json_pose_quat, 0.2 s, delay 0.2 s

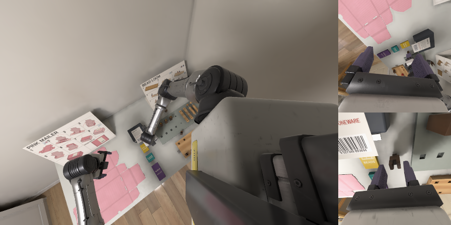R 305 -158 77, 0 0 -100, -72 -69 0, 41. L 497 4 328, 0 0 -100, 0 -100 0, 94. Base. Head -86 69. Camera 164 -56 975, 3 -36 -93, -100 -7 0
{"right": {"position": [0.305, -0.158, 0.077], "rotation": [0.000, 0.919, -0.394, -0.002], "gripper": 0.041}, "left": {"position": [0.497, 0.004, 0.328], "rotation": [0.000, -1.000, 0.000, 0.000], "gripper": 0.094}, "base": [0.000, 0.000, 0.000], "head": [-1.502, 1.200]}

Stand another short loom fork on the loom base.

{"right": {"position": [0.304, -0.158, 0.067], "rotation": [0.001, 0.919, -0.394, -0.002]}}
